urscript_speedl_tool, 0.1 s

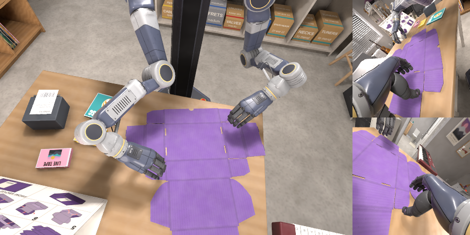R -53 653 196, 20 98 -6, 94 -20 -27, 62, tips 15 8 124, 21 85 126, 4 86 125, -12 86 122, -27 88 110. L 283 654 394, -18 98 -10, 85 21 48, 62, tips 15 -8 124, 21 -85 126, 4 -86 125, -12 -86 122, -27 -88 110. Base. Camera 1475, 5 86 50, 100 -5 0

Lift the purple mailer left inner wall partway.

speedl(in_tool([0.000, 0.000, 0.000, 0.00, 0.00, 0.00]), a=5) # right
rq_move(87) # right
set_thumb([0.001, -0.025, 0.005]) # right
set_index([-0.010, 0.034, 0.005]) # right
set_middle([0.000, -0.059, -0.020]) # right
set_ring([0.000, -0.042, -0.005]) # right
set_little([0.000, 0.000, 0.000]) # right
speedl(in_tool([0.000, 0.000, 0.000, 0.00, 0.00, 0.00]), a=5) # left
rq_move(90) # left
set_thumb([0.000, 0.000, 0.000]) # left
set_index([0.000, 0.000, 0.000]) # left
set_middle([0.000, 0.000, 0.000]) # left
set_ring([0.000, 0.000, 0.000]) # left
set_little([0.000, 0.000, 0.000]) # left
set_base([0.000, 0.000, 0.00])
